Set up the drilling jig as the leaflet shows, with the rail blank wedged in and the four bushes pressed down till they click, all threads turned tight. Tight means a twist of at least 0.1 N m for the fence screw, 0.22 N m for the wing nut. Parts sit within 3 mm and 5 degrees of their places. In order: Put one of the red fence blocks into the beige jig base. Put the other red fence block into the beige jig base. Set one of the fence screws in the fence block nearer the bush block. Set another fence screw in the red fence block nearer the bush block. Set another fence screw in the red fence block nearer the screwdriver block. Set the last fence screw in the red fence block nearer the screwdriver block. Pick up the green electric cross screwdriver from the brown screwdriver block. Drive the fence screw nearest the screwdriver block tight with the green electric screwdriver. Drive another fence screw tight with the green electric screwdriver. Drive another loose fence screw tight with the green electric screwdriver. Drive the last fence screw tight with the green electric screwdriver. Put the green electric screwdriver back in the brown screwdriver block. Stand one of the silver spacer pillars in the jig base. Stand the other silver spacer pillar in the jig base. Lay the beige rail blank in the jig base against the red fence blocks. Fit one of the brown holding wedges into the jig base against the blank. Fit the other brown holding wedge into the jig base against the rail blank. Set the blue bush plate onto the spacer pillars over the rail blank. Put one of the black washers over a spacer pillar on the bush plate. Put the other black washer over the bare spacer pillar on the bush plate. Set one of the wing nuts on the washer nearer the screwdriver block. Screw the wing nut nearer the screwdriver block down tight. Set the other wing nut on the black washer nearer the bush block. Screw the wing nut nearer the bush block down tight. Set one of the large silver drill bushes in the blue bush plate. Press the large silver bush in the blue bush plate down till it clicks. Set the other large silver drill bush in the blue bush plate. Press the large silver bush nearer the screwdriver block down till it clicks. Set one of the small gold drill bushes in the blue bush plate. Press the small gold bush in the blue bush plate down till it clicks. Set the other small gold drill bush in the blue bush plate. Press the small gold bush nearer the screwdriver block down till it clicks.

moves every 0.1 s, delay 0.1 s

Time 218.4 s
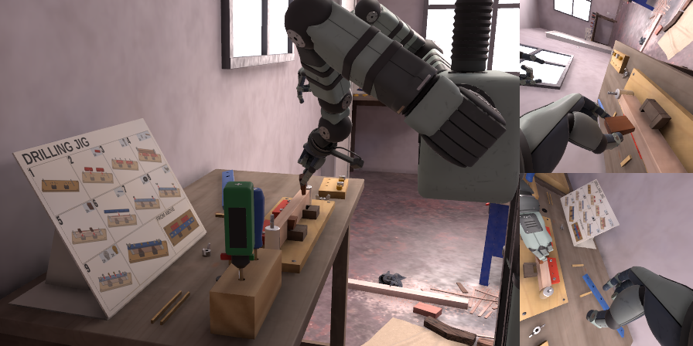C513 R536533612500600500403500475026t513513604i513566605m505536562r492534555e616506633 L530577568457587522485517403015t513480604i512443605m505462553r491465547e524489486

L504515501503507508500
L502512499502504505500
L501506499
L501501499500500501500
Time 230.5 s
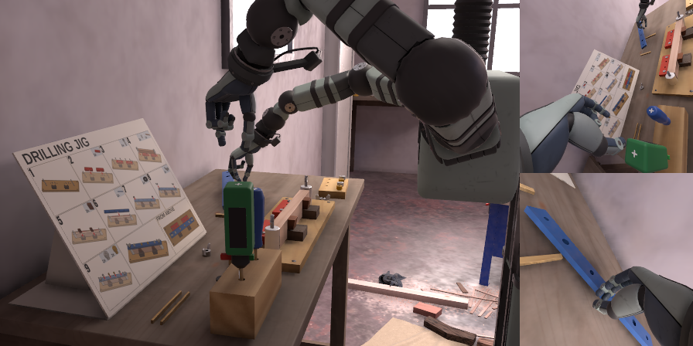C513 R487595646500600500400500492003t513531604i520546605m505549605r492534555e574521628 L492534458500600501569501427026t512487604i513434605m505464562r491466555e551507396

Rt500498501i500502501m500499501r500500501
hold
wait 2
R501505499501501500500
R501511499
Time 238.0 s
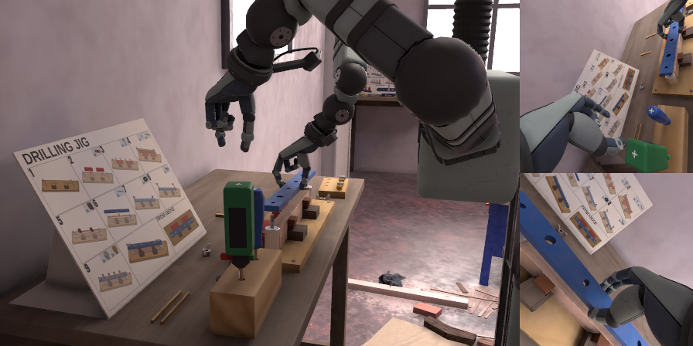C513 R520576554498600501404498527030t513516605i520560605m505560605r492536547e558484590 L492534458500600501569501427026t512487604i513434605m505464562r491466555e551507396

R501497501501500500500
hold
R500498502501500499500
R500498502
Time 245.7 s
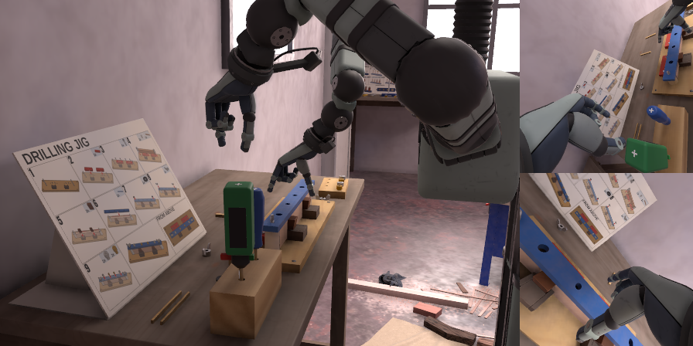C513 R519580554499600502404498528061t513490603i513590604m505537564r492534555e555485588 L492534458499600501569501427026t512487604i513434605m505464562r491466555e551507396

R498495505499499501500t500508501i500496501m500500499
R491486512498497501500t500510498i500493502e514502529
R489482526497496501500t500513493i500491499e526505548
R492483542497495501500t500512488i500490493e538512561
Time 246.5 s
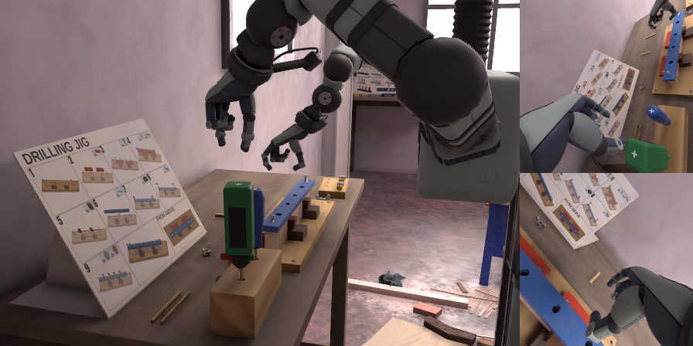C513 R516572573497600496402498520032t513509593i513573597m505536563r492534555e579494621 L492534458500600501569501427026t512487604i513434605m505464562r491466555e551507396

R513505555496494500500t500503499i500497499e562545533
R515507555496494500500i501496500
R516508555497493500500t501505499i501496499m500500499
R517509554497493500500t500499500i500499500m500500499
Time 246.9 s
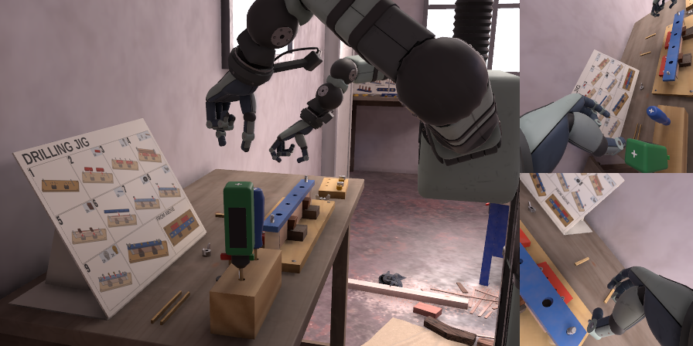C513 R521574600497599488401499510024t513514590i513565592m505536563r492534555e606513635 L492534458499600501569501427026t512487604i513434605m505464562r491466555e551507396

R517510553497494500500t500499500i500499499m499500500
R519511553497494500500t500505499i501493498m500500499r500500499
R520512552496494500500t500499500i500499500m500500501r500500501
R521513551496494500500t500501500i500499500r500500501
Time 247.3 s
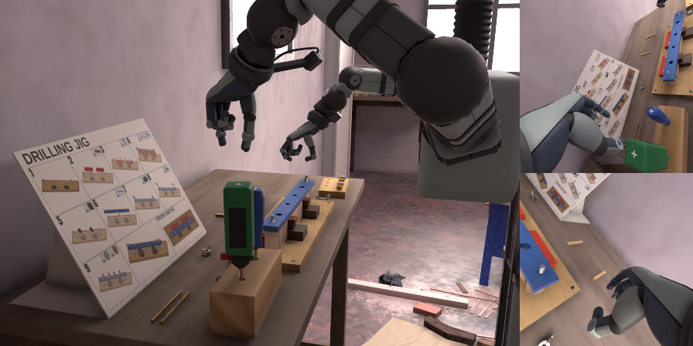C513 R529578623499598483400499501020t513516590i514561591m505536562r492534555e621527636 L492534458499600501569501427026t512487604i513434605m505464562r491466555e551507396

R522514550497494499500t500498500i499504501m500500501
R523515549497493499500
R524515548497493499500
R525517548497494499500
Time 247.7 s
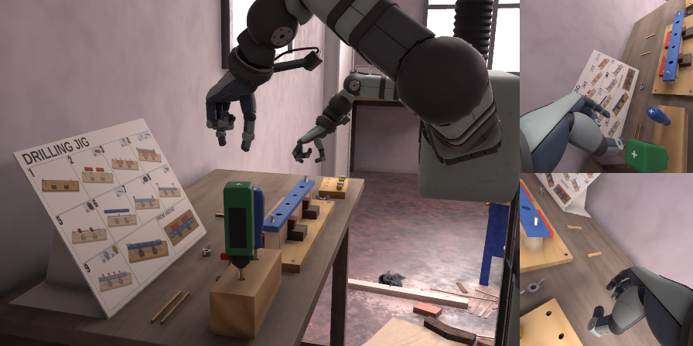C513 R539585645501597476400499491021t513516590i514562591m505536563r492534556e623530636 L493534458499600501569501427026t512487604i513434605m505464562r491466555e551507396

R527519546496494499500
R529520544496494499500
R531519538497495499500
R531519529497495499500
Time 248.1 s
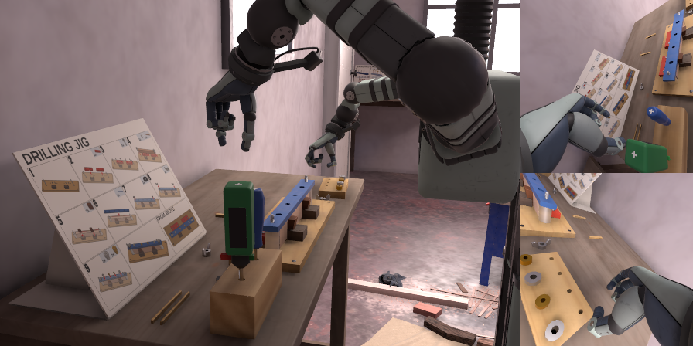C513 R550593665505595470402499482021t513516590i514563591m505536563r492534556e612524637 L493534458499600501569501427026t512487604i513434605m505464562r491466555e551507396

R528518518498496500500
R522515507499497500500
R514509500499498500500
hold
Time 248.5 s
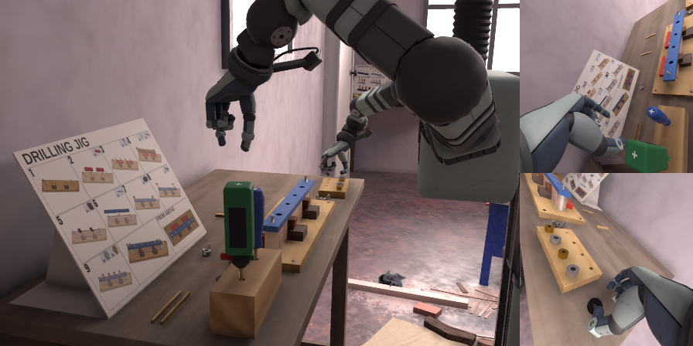C513 R562601674507594468403499476021t513516590i514563591m505536563r492534556e606528637 L492534458499600501569501427026t512487604i513434605m505464562r491466555e551507396

hold
hold
R500499499
hold
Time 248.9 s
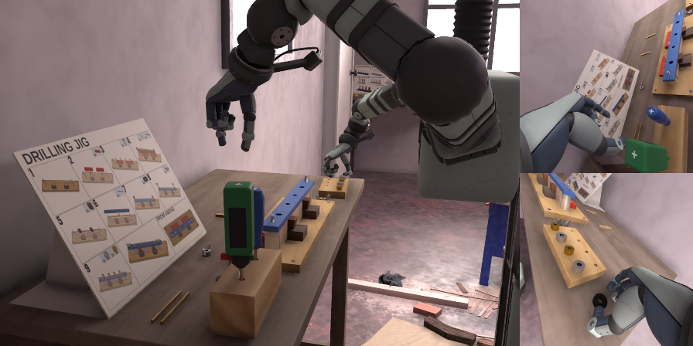C513 R563602673508594467403499475021t513516590i514563591m505536563r492534556e606529637 L492534458499600501569501427026t512487604i513434605m505464562r491466555e551507396

hold
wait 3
R500498498
R500498497
hold
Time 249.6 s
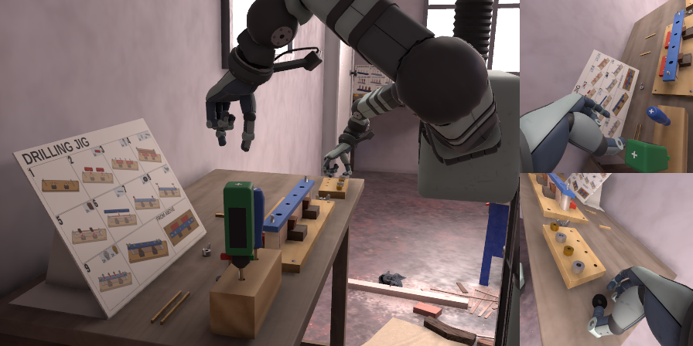C513 R563602673508594467403499475021t513516590i514563591m505536563r492534556e606529637 L492534458499600501569501427026t512487604i513434605m505464562r491466555e551507396

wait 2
R501500499
R501502499
R501504498500501500500
R501505498
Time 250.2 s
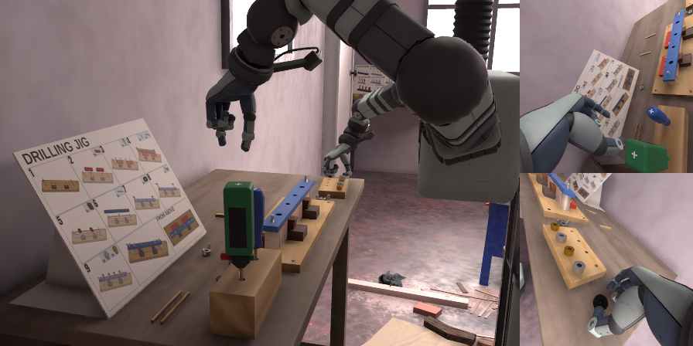C513 R563602673508594467403499475021t513516590i514563591m505536563r492534556e606529637 L492534458499600501569501427026t512487604i513434605m505464562r491466555e551507396

R501504499
R501503499
R500502499
R501502499
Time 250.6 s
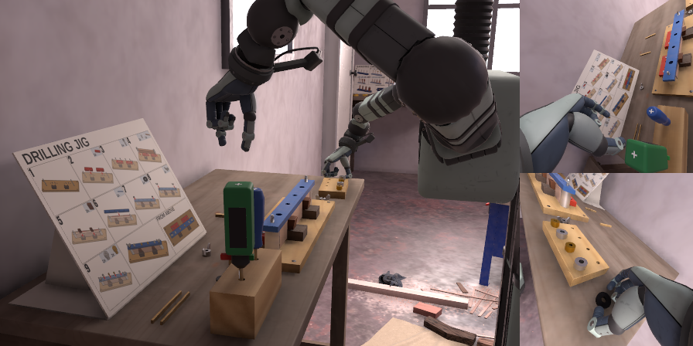C513 R563605673508594467403499476021t513516590i514563591m505536563r492534556e607530637 L493534458499600501569501427026t512487604i513434605m505464562r491466555e551507396

R501502499
R501501499
R501499499t500500501
hold
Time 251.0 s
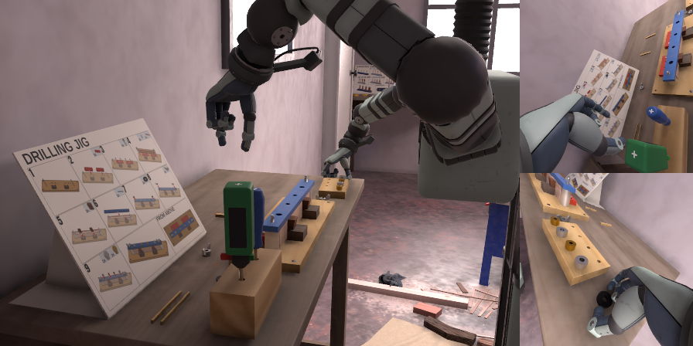C513 R563606673507594467403499476021t513516590i514563591m505536563r492534556e607531637 L493534458499600501569501427026t512487604i513434605m505464562r491466555e551507396

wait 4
Rt500501500i500499500
Rt501505500i501496500
Ri501495500
Ri501495500
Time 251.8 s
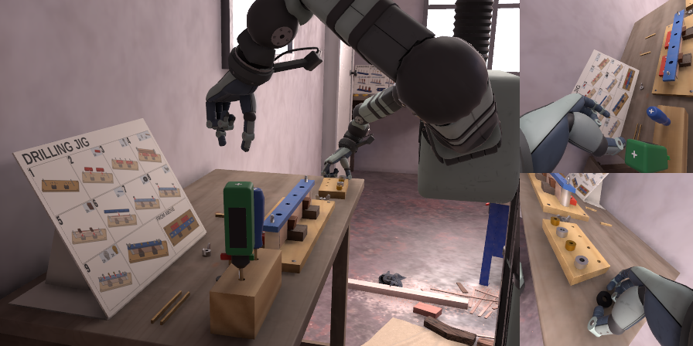C513 R563605673508594467403499476019t514517590i514562591m505536563r492534556e607531637 L493534458499600501569501427026t512487604i513434605m505464562r491466555e551507396

Ri500495500
Rt500502500i500495500
Rt500502500i500495500
Rt499499500i500499500
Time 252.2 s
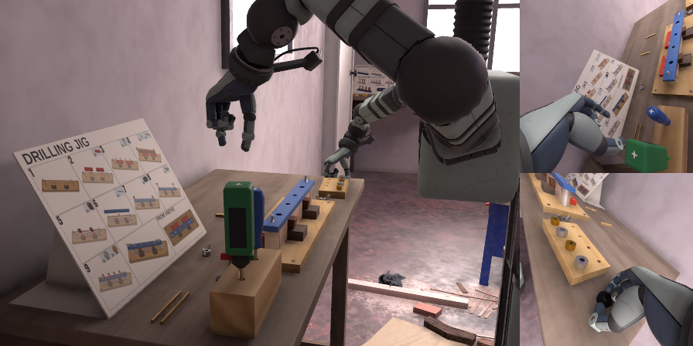C513 R563606673508594467403499476012t514521590i514556591m505536563r492534556e607531637 L492534458499600501569501427026t512487604i513434605m505464562r491466555e551507396

R501500499t500502499i501498499m500500499r500500499
Ri501497498m500500497r500500497
Rt500505499i500496499
Ri500495499m500500497
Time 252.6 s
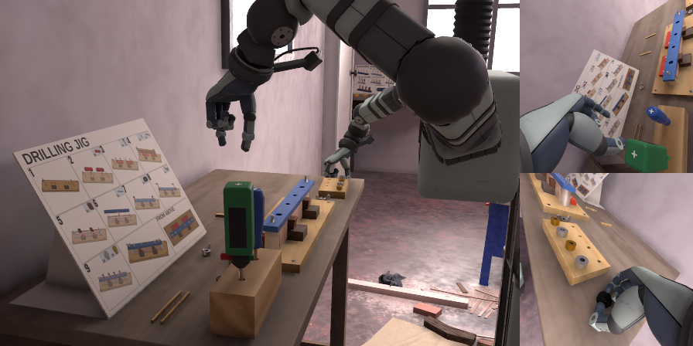C513 R563606673508594467403499476012t514521590i515555591m505536562r492534555e607531637 L493534458499600501569501427026t512487604i513434605m505464562r491466555e551507396

Ri501494498m500500497r500500498
Rt500505498r500500498
Ri501493497m500500497r500500498
Rt500506498i501492497r500500498
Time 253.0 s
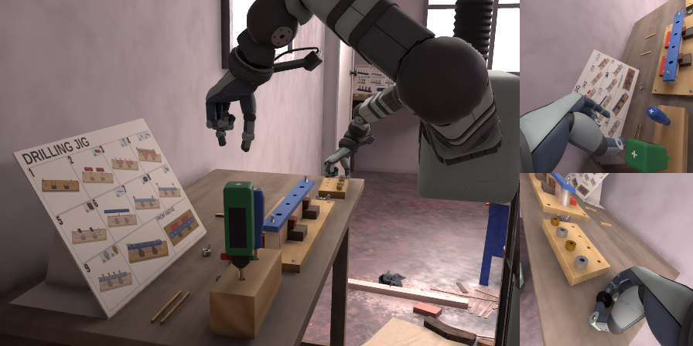C513 R563605673507594467403499476011t515522591i515555592m505537557r492534552e607531637 L492534458499600501569501427026t512487604i513434605m505464562r491466555e551507396

hold
Rt500508497i501491496m500500498r500500498
hold
hold
R501499499i502491496m500501498r500501499
